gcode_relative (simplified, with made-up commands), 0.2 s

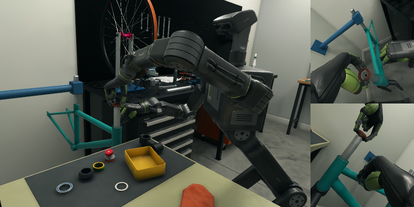R 526 -93 17, 62 36 -69, 61 33 72, 0, tips 14 41 124, 21 51 126, 4 50 125, -12 51 122, -28 53 109. L 525 -5 136, -1 0 -100, -82 57 1, 32, tips 15 -23 124, 25 -70 126, 6 -70 125, -10 -42 56, -22 -41 51. Base. Camera 414 896 414, -6 -96 -28, -100 4 6

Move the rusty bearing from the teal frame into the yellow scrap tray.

T2 G91 G1 X-0.2 Y0.3 Z5.1 A0.0 B0.0 C0.0 S17.3
T2 M100 (thumb) -0.7 8.0 5.0
T2 M100 (index) -0.2 -3.6 1.3
T2 M100 (middle) 0.8 -3.9 2.0
